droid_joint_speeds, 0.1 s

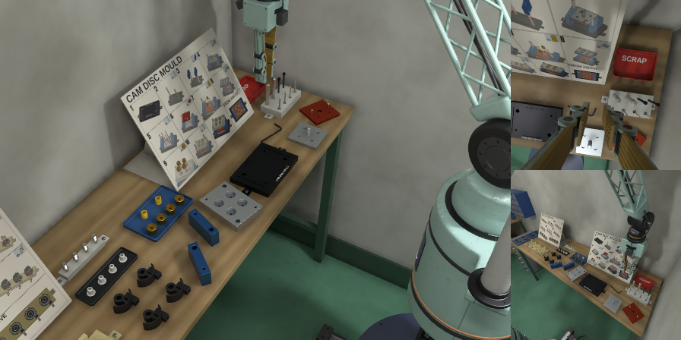R joints 21 40 104 2 37 -23, 743 -273 183, -1 2 -100, 0 -100 -2, 28. Torso joints 162. Camera 54 994 1122, 36 -64 -68, -87 -50 1

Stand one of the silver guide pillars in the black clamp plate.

[0.11, 0.09, -0.13, 0.00, 0.04, -0.11, 0.84, 0.000]
